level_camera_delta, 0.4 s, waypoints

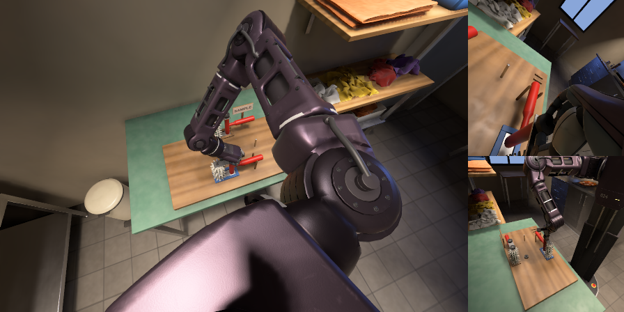R -8 563 288, 0 100 0, 100 0 6, 16, tips 14 18 91, 14 56 92, 6 37 62, -8 34 55, -18 32 50. Base. Head -39 62. Camera 710, 0 88 47, 100 0 0

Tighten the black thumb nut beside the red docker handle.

R499501500500573500484t502512496i502490495m500500495r500500497l501501497 B500500500
